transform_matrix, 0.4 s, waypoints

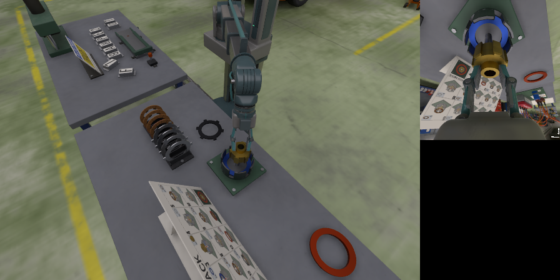R 558 717 166, 20 27 -94, -80 59 0, 37. Base. Camera 862 976 735, -33 -49 -81, -82 58 -2
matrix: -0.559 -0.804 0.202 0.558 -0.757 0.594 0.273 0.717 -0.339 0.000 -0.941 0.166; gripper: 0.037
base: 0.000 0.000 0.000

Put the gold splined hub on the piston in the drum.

matrix: -0.552 -0.808 0.207 0.558 -0.758 0.590 0.278 0.713 -0.347 -0.003 -0.938 0.159; gripper: 0.028
